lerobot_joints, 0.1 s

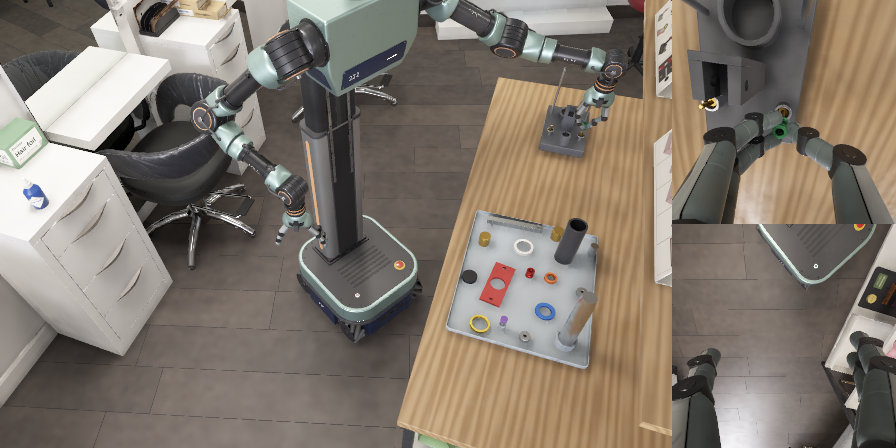R joints -49 31 119 22 -68 -34, 160 -338 816, 0 0 -100, 64 77 0, 126, tips 0 -75 146, 12 74 147, -12 74 147. L joints 34 44 43 -147 89 5, 473 632 943, -6 0 -100, 82 57 -5, 2, tips 0 10 145, 12 -10 146, -12 -9 146. Torso joints 850. Base. Camera 1092 -825 2129, -53 36 -77, 62 79 -6
{"right_j1.pos": -48.6, "right_j2.pos": 31.5, "right_j3.pos": 119.3, "right_j4.pos": 21.8, "right_j5.pos": -67.8, "right_j6.pos": -34.1, "right_grip.pos": 100, "right_thumb_x.pos": 0.0, "right_thumb_y.pos": -74.9, "right_thumb_z.pos": 145.6, "right_index_x.pos": 11.5, "right_index_y.pos": 73.7, "right_index_z.pos": 146.7, "right_middle_x.pos": -11.5, "right_middle_y.pos": 73.7, "right_middle_z.pos": 146.7, "left_j1.pos": 33.6, "left_j2.pos": 43.5, "left_j3.pos": 43.1, "left_j4.pos": -146.8, "left_j5.pos": 89.3, "left_j6.pos": 4.6, "left_grip.pos": 2, "left_thumb_x.pos": 0.0, "left_thumb_y.pos": 9.8, "left_thumb_z.pos": 144.9, "left_index_x.pos": 11.5, "left_index_y.pos": -9.7, "left_index_z.pos": 146.3, "left_middle_x.pos": -11.5, "left_middle_y.pos": -8.8, "left_middle_z.pos": 145.9, "t1.pos": 849.7, "forward.pos": 0.0, "left.pos": 0.0, "turn_left.pos": 0.0}

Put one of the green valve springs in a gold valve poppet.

{"right_j1.pos": -48.6, "right_j2.pos": 31.4, "right_j3.pos": 119.3, "right_j4.pos": 21.8, "right_j5.pos": -67.8, "right_j6.pos": -34.1, "right_grip.pos": 100, "right_thumb_x.pos": 0.0, "right_thumb_y.pos": -74.9, "right_thumb_z.pos": 145.6, "right_index_x.pos": 11.5, "right_index_y.pos": 73.6, "right_index_z.pos": 146.8, "right_middle_x.pos": -11.5, "right_middle_y.pos": 73.6, "right_middle_z.pos": 146.8, "left_j1.pos": 34.3, "left_j2.pos": 43.1, "left_j3.pos": 41.5, "left_j4.pos": -147.2, "left_j5.pos": 88.6, "left_j6.pos": 4.0, "left_grip.pos": 0, "left_thumb_x.pos": 0.0, "left_thumb_y.pos": 1.9, "left_thumb_z.pos": 141.5, "left_index_x.pos": 11.5, "left_index_y.pos": -0.9, "left_index_z.pos": 142.5, "left_middle_x.pos": -11.5, "left_middle_y.pos": -4.9, "left_middle_z.pos": 144.5, "t1.pos": 849.8, "forward.pos": 0.0, "left.pos": 0.0, "turn_left.pos": 0.0}
